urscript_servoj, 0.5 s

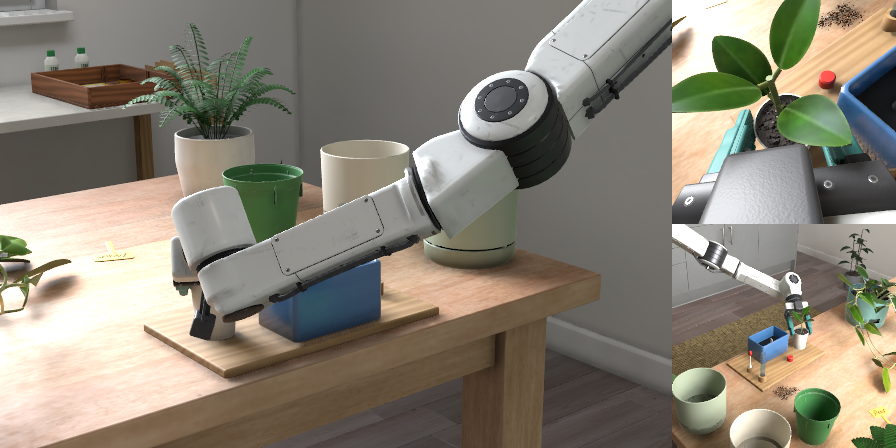R joints -79 49 77 36 -118 -67 105, 800 350 82, 66 -51 -55, -61 -80 0, 63. Torso joints 499. Camera -249 1175 532, 68 -68 -27, -71 -71 -1
servoj([-1.3785, 0.8583, 1.3500, 0.6213, -2.0625, -1.1618, 1.8397])
rq_move(85)
set_torso([0.499])

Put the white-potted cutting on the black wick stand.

servoj([-1.3799, 0.8562, 1.3478, 0.6223, -2.0611, -1.1595, 1.8378])
rq_move(124)
